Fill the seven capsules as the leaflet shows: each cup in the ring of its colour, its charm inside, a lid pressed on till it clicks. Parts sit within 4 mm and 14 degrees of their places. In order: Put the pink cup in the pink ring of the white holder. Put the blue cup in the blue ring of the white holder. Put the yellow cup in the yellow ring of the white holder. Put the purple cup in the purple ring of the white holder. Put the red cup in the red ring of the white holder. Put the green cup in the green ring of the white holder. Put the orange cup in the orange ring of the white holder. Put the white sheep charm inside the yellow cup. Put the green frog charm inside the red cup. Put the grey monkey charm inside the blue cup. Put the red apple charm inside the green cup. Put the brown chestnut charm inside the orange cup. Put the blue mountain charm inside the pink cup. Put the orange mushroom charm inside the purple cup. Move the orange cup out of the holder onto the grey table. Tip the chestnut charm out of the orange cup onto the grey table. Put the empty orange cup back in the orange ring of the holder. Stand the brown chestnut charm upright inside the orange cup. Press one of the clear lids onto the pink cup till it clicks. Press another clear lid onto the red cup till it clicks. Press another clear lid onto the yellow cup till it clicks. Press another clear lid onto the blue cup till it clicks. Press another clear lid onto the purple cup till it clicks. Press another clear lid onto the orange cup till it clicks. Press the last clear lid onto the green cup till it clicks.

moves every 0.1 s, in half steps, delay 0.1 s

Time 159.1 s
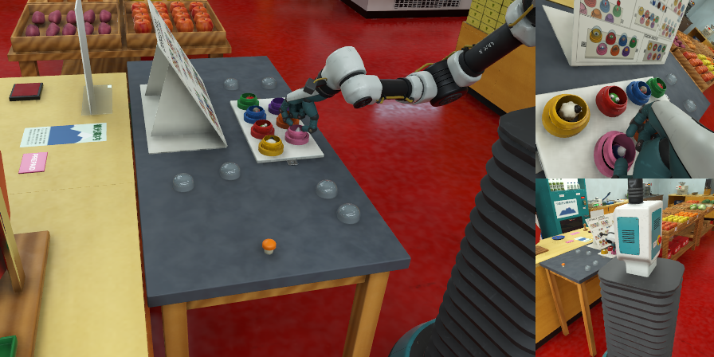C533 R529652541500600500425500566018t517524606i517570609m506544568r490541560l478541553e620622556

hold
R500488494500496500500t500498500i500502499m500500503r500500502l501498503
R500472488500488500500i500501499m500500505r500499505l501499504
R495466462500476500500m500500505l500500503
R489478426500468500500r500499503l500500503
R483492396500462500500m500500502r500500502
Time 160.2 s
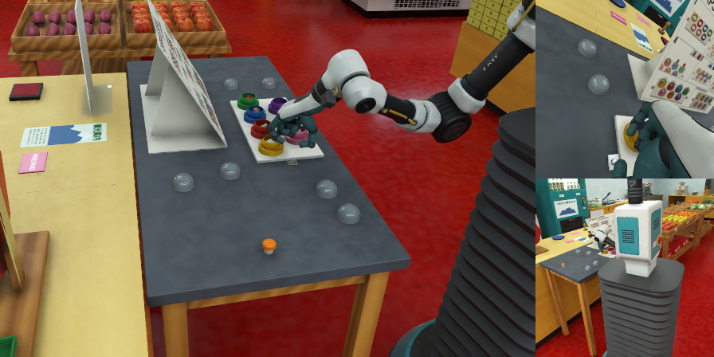C533 R523647505501600500403501523021t517522606i517571608m506544574r490540566l478539560e615633523

R484496388498460502500
R484496388498460502500
R484496388500460502500
R484496388500460500500
R484496390498460500500
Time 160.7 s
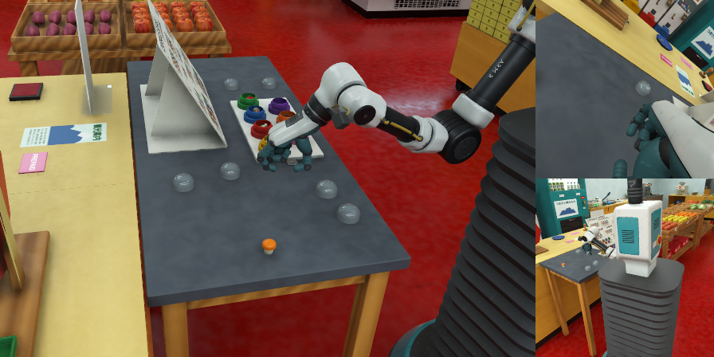C533 R518647476501600501401501487021t517522606i517571608m506544574r490540566l478539560e611631499

R484496392498460502500
R484496392500460502500
R484496392500462500500
R485496394498462500500
R485498398498464502500
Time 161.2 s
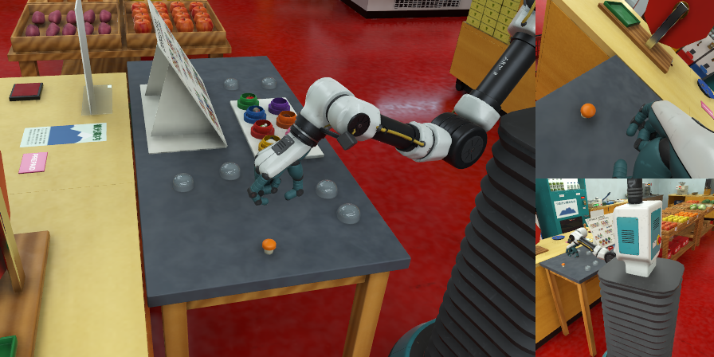C533 R513647448501600500412501453021t517522606i517571608m506544574r490540566l478539560e605622483

R487498410498468502500
R491496432500476500500
R497496460500486500500
R500496482
hold
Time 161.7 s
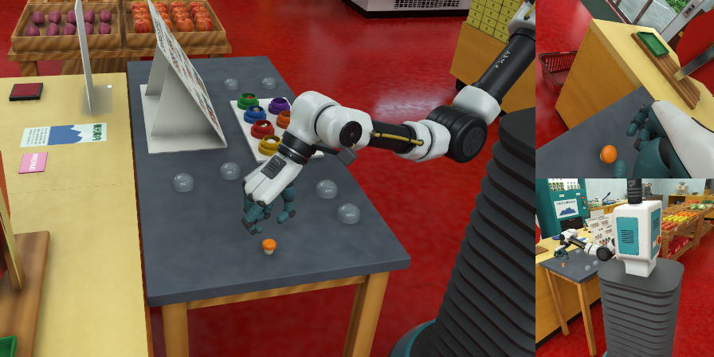C533 R510647433501600500422501438021t517522606i517571608m506544574r490540566l478539560e601615475

hold
hold
R502512500
R504528500500500502500
R504536502
R504532500
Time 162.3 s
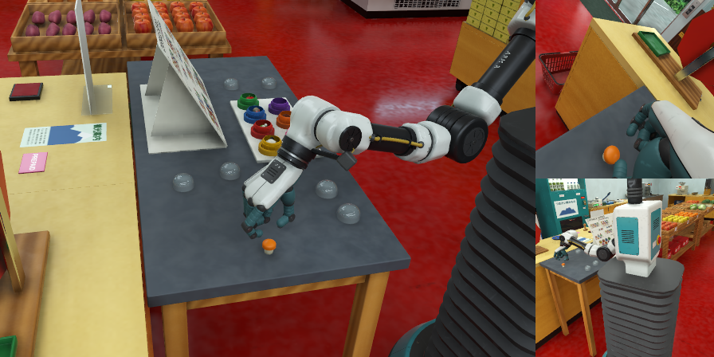C533 R511651433500600500422500438021t517522606i517571608m506544574r490540566l478539560e602617476

R502528500
R504522498t500505500i500495500
R502510500
R502502500i500495500
R502498500t500502500i500495500
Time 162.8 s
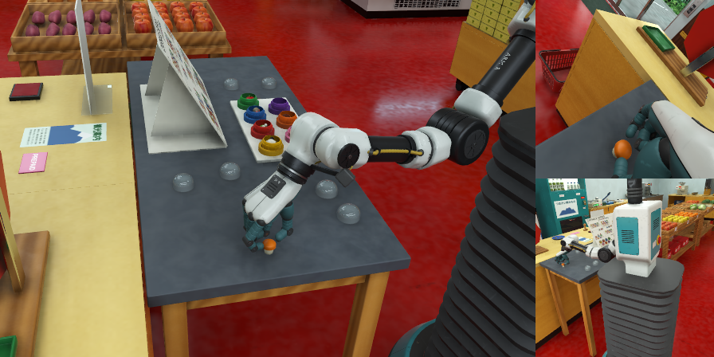C533 R511658433500600500422500438015t517526606i517567608m506544574r490540566l478539560e603617477

Ri500495500
Rt501502500i501495500
Rt501503500i501495500
R502496498t500501499i500498499
Rt500503498i501496497m500500497r500500497l501501498
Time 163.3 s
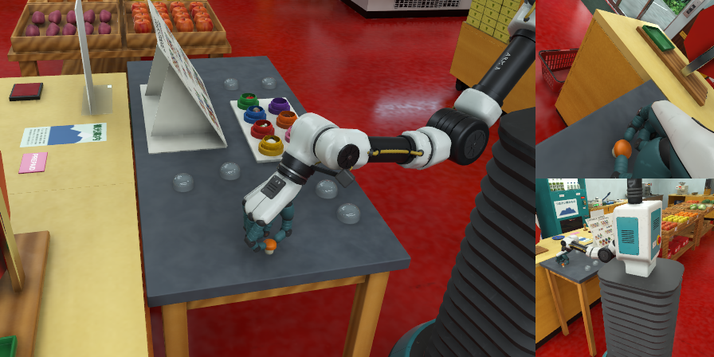C533 R511658433500600500422500438011t518527607i518563609m506544574r490540566l478539560e603617477

Rt500504498l501501497
R502484500498504500500t500505498i501494497m500500497r500500497
R504462502498512500500m500500497r500500497l501500498
R504444518500522500500m500500497r500500497l501500498
R505440548502532500500
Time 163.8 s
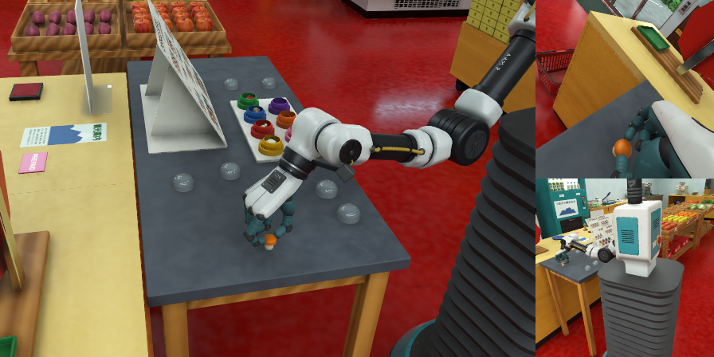C533 R511652435500600499417499444011t518528607i518564608m506544569r490540561l479540556e603618476

R507448580502536500500m500500497r500500497l500500498
R507462600500538500500
R507474606500538500500m500500497r500501497l500500498
R507484606500538500500
R509490606502538498500m500500497l500501498
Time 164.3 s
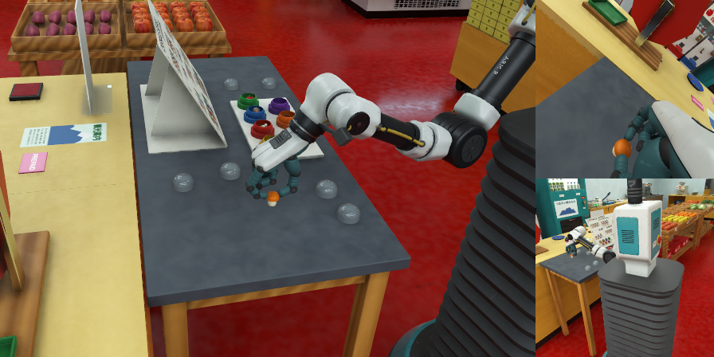C533 R512643458499600499403499475011t518528607i518564608m506544565r491541558l479540553e606625486

R509494606502540498500
R508494608502540500500m500501498r499501499
R508496610500538500500
R508496610500538500500r499501499l500501499
R508498612500540498500
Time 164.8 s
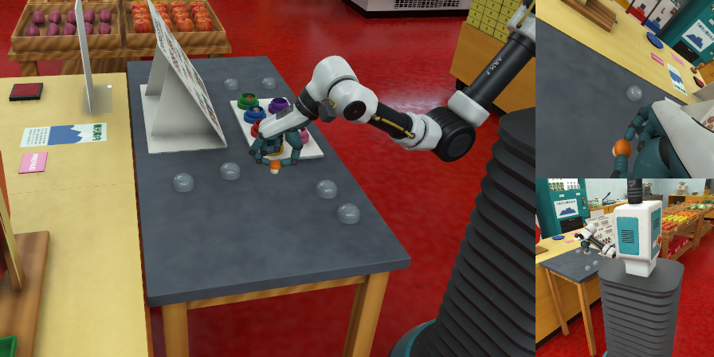C533 R513643487500600499400500509011t518528607i518564608m506545563r490542556l478541551e607629505

R508496610502540500500
R508496612502540500500
R508496610500538500500
R506498610500538500500
R508498612500538498500
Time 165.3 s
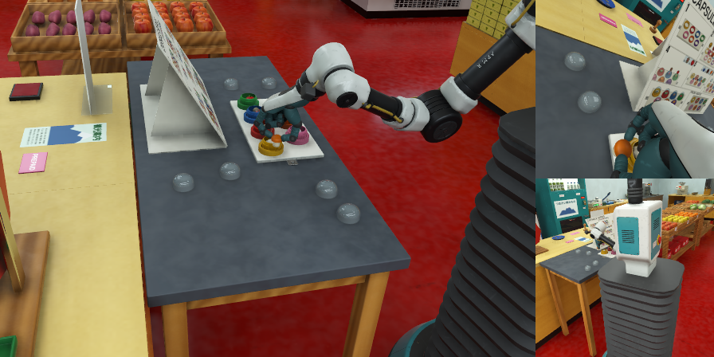C533 R515643515500600499409500543011t518528607i518564608m506545563r490542556l478542551e607628527

R508496612502540498500
R508494610502540500500
R508496608500540500500
R508496612500540500500
R508498610500538500500
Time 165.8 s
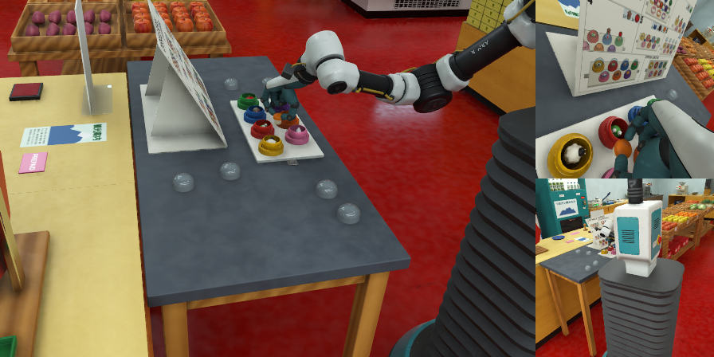C533 R516643544500600499430501571011t518528607i518564608m506545563r490542556l478542551e608619550

R506500608502538500500
R506502608502538500500
R507504606500538500500
R509506602500536500500
R509506586500532500500
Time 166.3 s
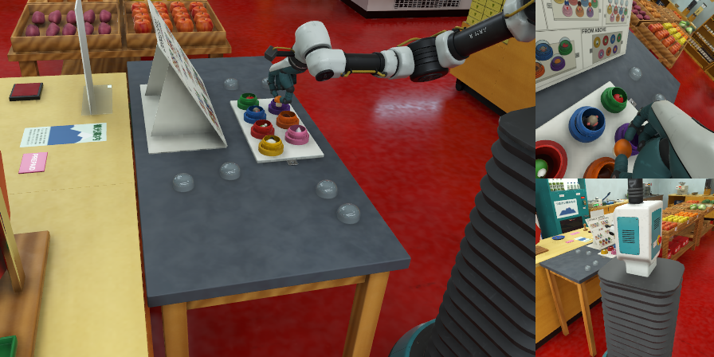C533 R517645572500600499457501590011t518528607i518564608m506545563r490542556l478542551e608607564

R507504564502524500500
R503502538502514500500
R502498516
hold
hold
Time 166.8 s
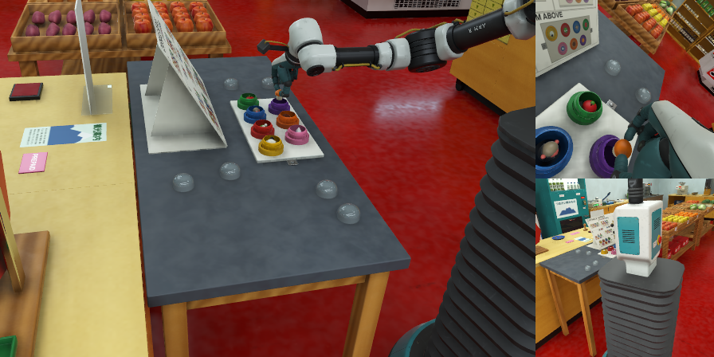C533 R518646581500600500468500595011t518528607i518564608m506545563r490542556l478542551e608605566

R502496498500500500500
R502500498
R504508498
R504518496
R504522498t498505497r500501500
R502520498
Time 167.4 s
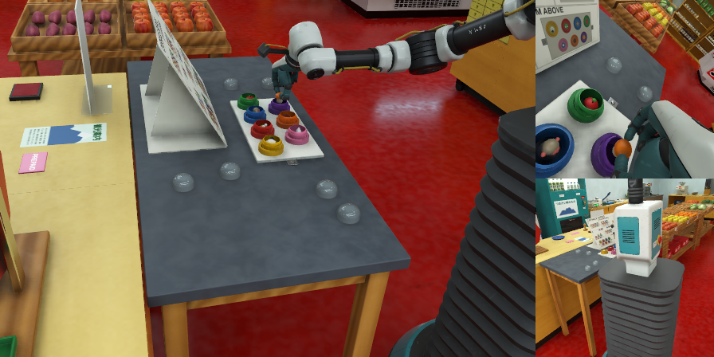C533 R518650581500600499468501595011t517528607i518564608m506545563r490542556l478542551e608607565

R502510498
R502502498t500503498i501495498
Rt500501499i500498499
Rt501499500i500501500
Rt500496500i500503500
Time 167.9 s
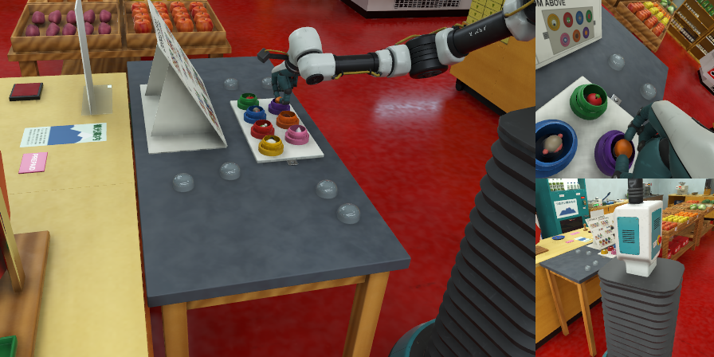C533 R518652581500600500468500595011t516528607i517564608m506545563r490543556l478542551e608608564

Rt500494501i500505500
Rt500497500i499505500m500499504r500498503l500499503
Ri499503499m500499506r500497504
Rm500500506r500498506l501498506
Rm500500506
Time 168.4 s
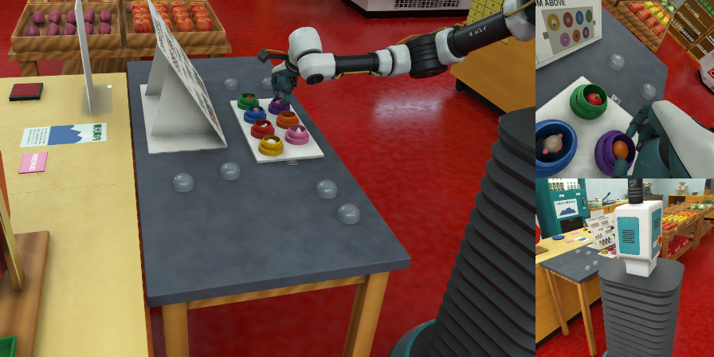C533 R518652581500600500468500595018t517524607i517570608m506544568r490540560l478540554e608607564

Rm500500505r500499503l500500503
Rm500499504r500500502l500500502
Rr500500502
Rr500500502
Rm500500501r500500502l501500501
R502490498
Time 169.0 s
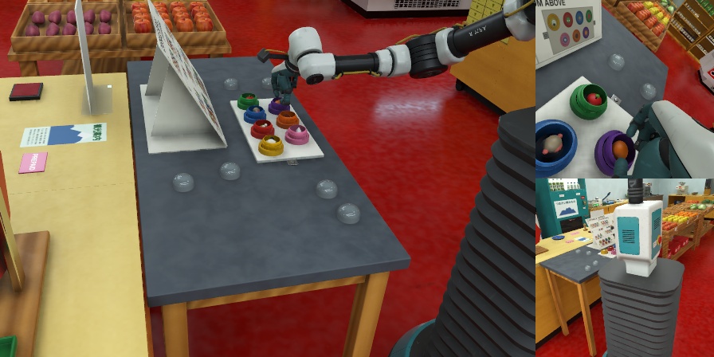C533 R518652581500600500468500595017t517524607i517570608m506543574r490540565l478539558e608607564

R502476498
R502468498
R502466500
R502476500
R502486498
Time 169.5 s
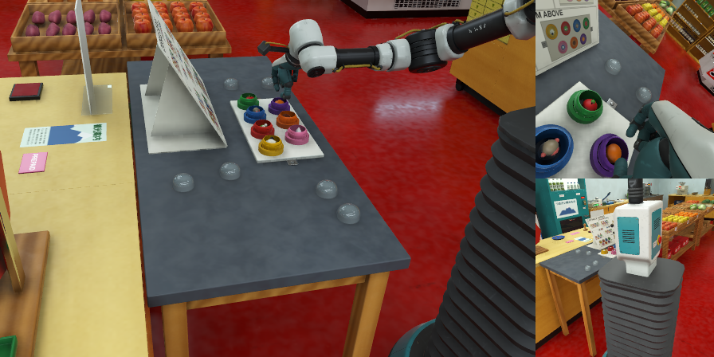C533 R518646581500600500468500595017t517524607i517570608m506543574r490540566l479539559e608604566

hold
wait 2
Rt500500501i500501503m500500501
Rt501495508i500508511m499501511
Rt501482516i501522517m498515535
Rt500471515i504530513m499537546
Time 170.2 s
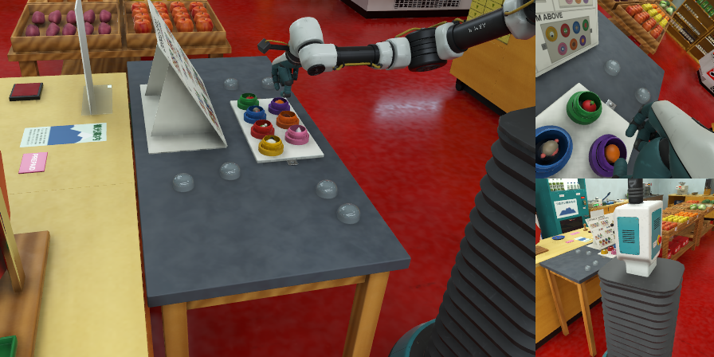C533 R518646581500600500468500595023t517521612i517576616m506543582r490540566l479539559e608604566

Rt501472508i505522505m501557536
Rt498482501i506509500m502546516
Rt498491499i504505499m501528502
hold
Rm500504499
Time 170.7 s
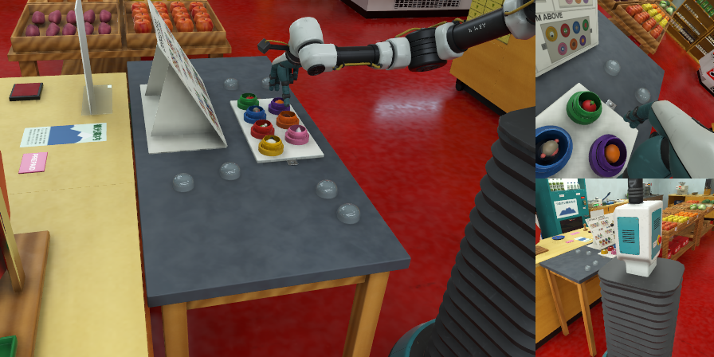C533 R518646581500600500468500595096t516488623i524605625m506604626r490540566l479539559e608604566

R502486498t499513501i500487501m500489500
R502470494t499511501
R508462476t500514501i500489500m500489500
R515472444t500511500i500492499m500489500
R519486424t500511500i500497500m500495499r500500499
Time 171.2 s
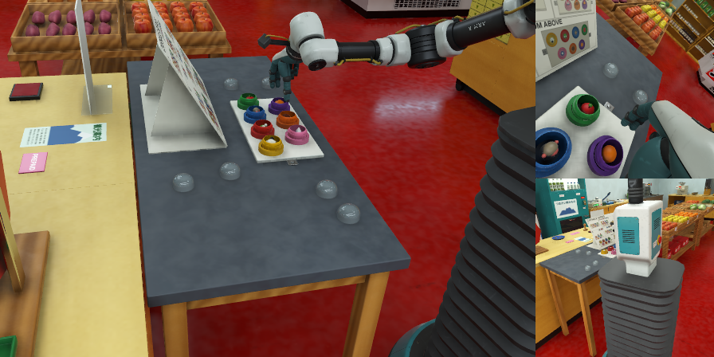C533 R519642579500600500468500595078t515500624i524592626m506594626r490540566l479539559e608602568

R519494418t500504500i500497500m500497500r500501500
R517496432502502498500t500509500i500495500m500496500
R513496450t501521498i499487500m500488499r500501498l500500498
R508498468500500500500t500504500i500498500m500497500r500499500l500499500
Rt500491500i500503500m500502500r500500501l500500501
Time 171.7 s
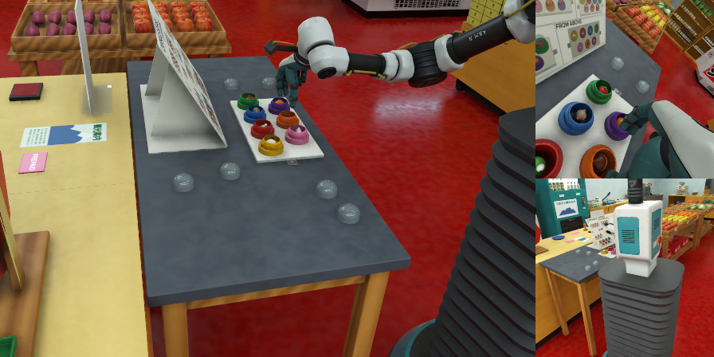C533 R523640562500600501469499595044t515522624i523579626m506581625r490541565l479539558e607613557

R504498496
Ri500503500r500500501
hold
R502500498
R502514498
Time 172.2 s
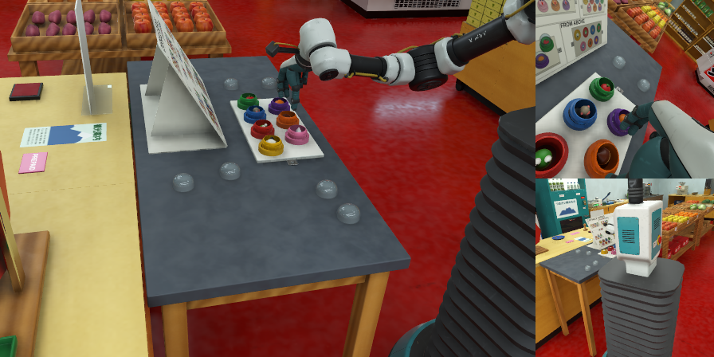C533 R523640561500600500469500595062t515509624i523585626m506585625r490540566l479539560e607613557

R502530498
R502538496
R500536496
R502530498500500500500
R502522498t500506500i500496500m500495500
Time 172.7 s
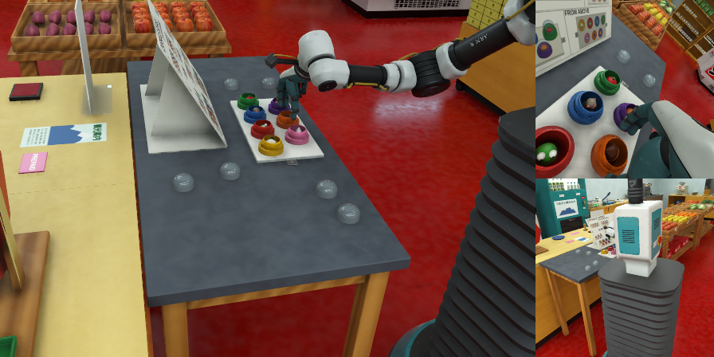C533 R523648561500600500469500595062t515508624i523585626m506585625r490540566l479539560e609617554

R502512498
R502504498i500496500m500495500
Rt500504500i500495500m500495500
Rt500504500i500495500m500495500
Rt500504500i500495500m500495500
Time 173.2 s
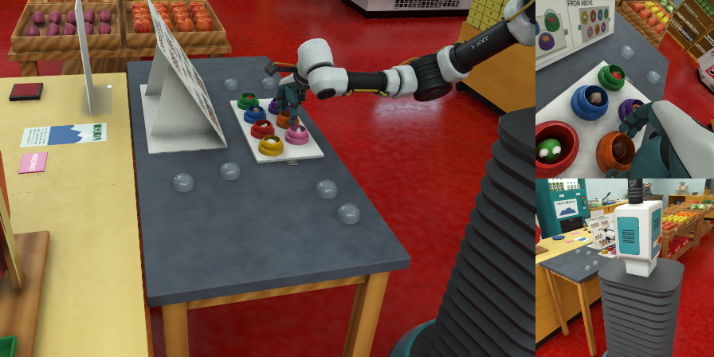C533 R523651560500600500469500595049t515515624i523579626m506578625r490540566l479539560e609618553

Rt500504500i500495500m500495500
Rt500499500i500498500m500501500
R502484498t500505499i500498499m500498499r500500499l500500499
R502462498500498500500t501511498i500496499m500496498r500500497l500500497
R498444478500496500500t501516498i500494499m500493499l501500497
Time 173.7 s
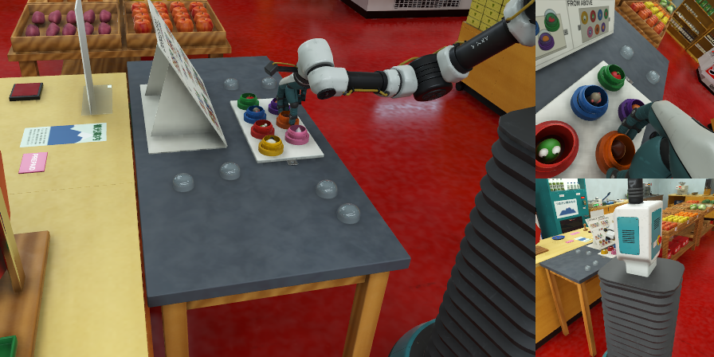C533 R523650560500600500469500595045t515516624i524576625m506576625r490540566l479539559e609617554

R493442446500494500500t501514498i499493499m500494499r500500497
R489454414500494500500t501514498i499492499m500492499r500500497l501501498
R487468396500494500500i499491499m500492498r500500497l500500498
R486480390500494500500t500513498r500500497l500500498
R486488390500492500500r500500497l500500498
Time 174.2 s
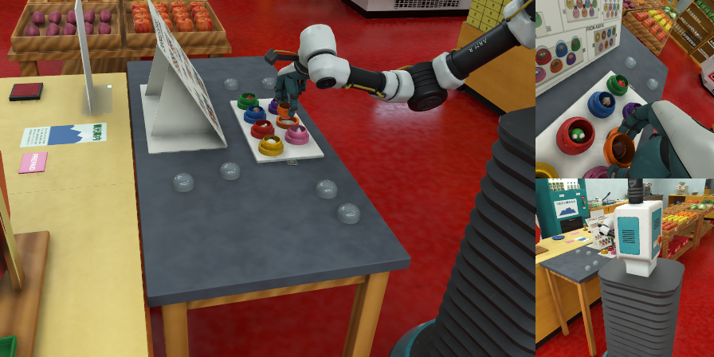C533 R521639543500600500464500593041t516518624i524575625m506574625r490540561l479540555e602622534

R488492392500492500500
R488494392500494500500t501514498i499493499r500501497l500501498
R488496392500494500500
R488500392500494500500
R488504392500494502500r500501499l500501499
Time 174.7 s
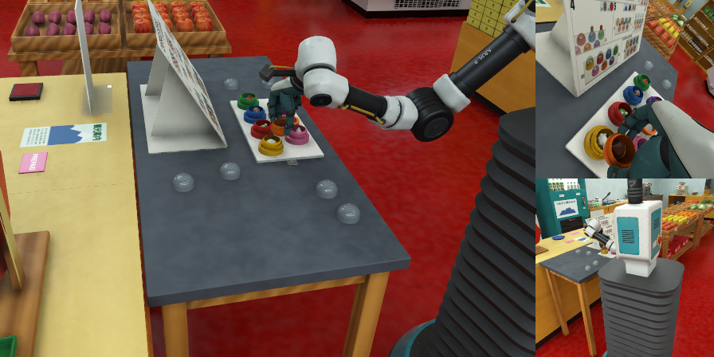C533 R517638515501600500458500591041t515518624i523575625m506574625r490541557l478541552e598623506

R486510390500494502500
R487514396500494500500
R489518402498494500500r499501499
R491516418498494502500
R495514440
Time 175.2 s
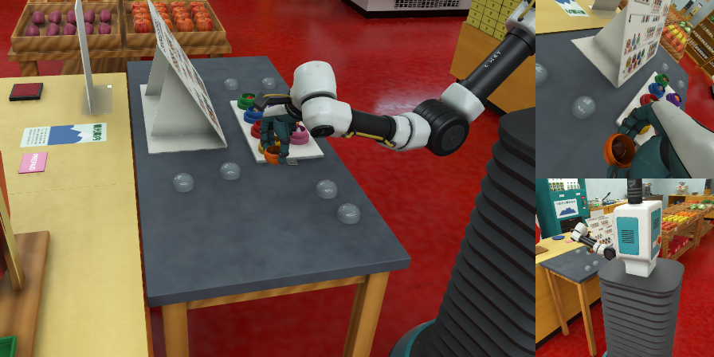C533 R513642489501600500454500589041t515518624i523575625m506574625r490542556l478542551e598619486

R499508464
R500502484
R502498496500498500500
hold
hold
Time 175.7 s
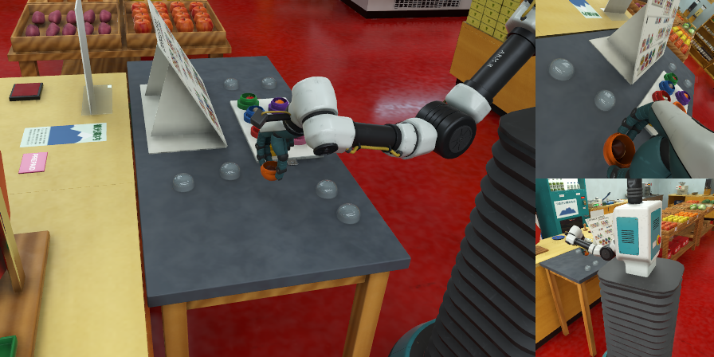C533 R512644482500600500452500588041t515518624i523575625m506574625r490542556l478542551e598617483

hold
R502496498
R502504498
R502520498
R502530500
R502532500
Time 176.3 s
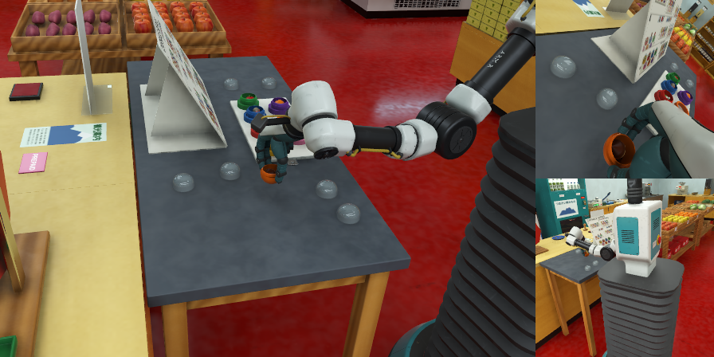C533 R512648482500600500452500588041t515518624i523575625m506574625r490542556l478542551e599618483

R502524500
R504520498
R504514498
R502506498
R502502500t500507499i500497499m500497499
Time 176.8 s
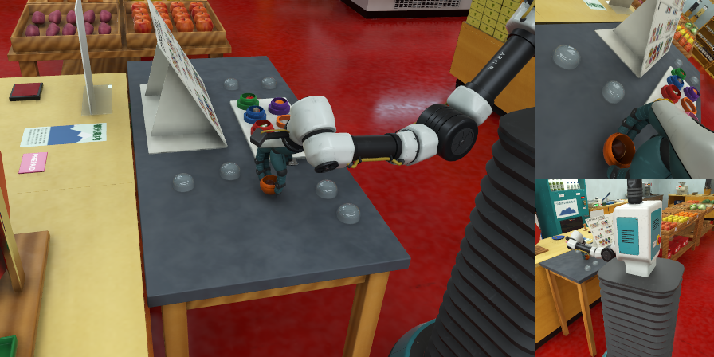C533 R512654482500600500452500588041t515518624i523575625m506574625r490542556l478542551e600619484

Rt500501500i500499500m500499500
R504498500500502500500t500498500i500502500m500502500
Rt500496500i500504500m500504500
Rt500494500i500507500m500508500r500499502l500499502
Rt500494500i500506500r501497503l500498504
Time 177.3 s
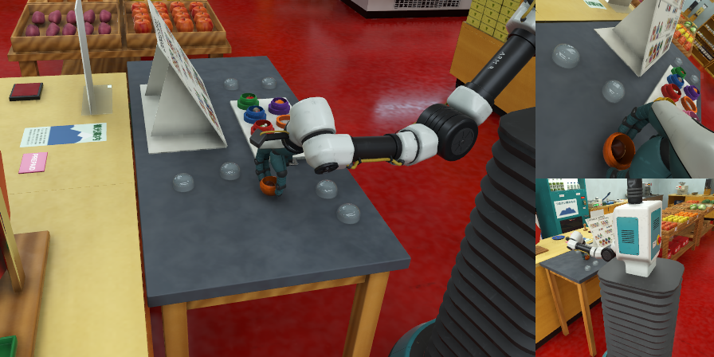C533 R512654482500600500453500588051t515514625i524579625m506579625r490542556l478541552e600619484

Rt500497500m500503500r500499506l500499503
R502494500i500501500r500500504l501498503
R502478498r500500503l501498503
R502460498r500500502l501499503
R502440498r500500502
